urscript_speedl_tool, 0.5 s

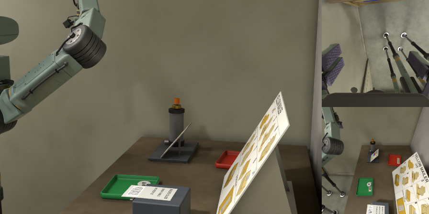R -252 175 1723, 0 100 0, -32 0 -95, 118. Base. Camera 1313, 0 19 98, 100 0 0

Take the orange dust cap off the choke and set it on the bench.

speedl(in_tool([0.147, -0.056, 0.044, 0.00, 0.00, -0.27]), a=5)
rq_move(129)
set_base([-0.001, 0.001, 0.000])
